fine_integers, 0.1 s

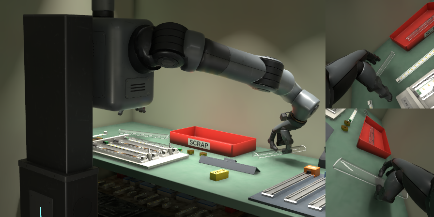R 687 -256 896, 0 0 -100, 46 89 0, 12, tips 17 26 108, 26 65 109, 6 44 65, -13 41 58. L 540 362 986, 1 -1 -100, -99 11 -1, 96, tips 17 13 122, 29 -106 123, 6 -107 125, -18 -107 121. Base. Camera -890 -1035 1331, 75 64 -16, 65 -76 2
68671,-25589,89593,-7497,-30480,49,1216,1723,2591,10782,2559,6490,10921,560,4425,6486,-1341,4148,5764,54001,36224,98571,20984,-23354,156,9600,1686,1265,12195,2906,-10598,12349,560,-10711,12452,-1799,-10700,12100,0,0,0

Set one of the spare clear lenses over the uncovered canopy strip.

68694,-25621,89869,-7510,-30443,70,0,1824,3239,10521,2509,5640,10548,560,4525,6350,-1342,4255,5646,54032,36249,98566,20987,-23356,152,9600,1683,1260,12197,2906,-10594,12350,560,-10686,12460,-1799,-10704,12098,-10,0,-1
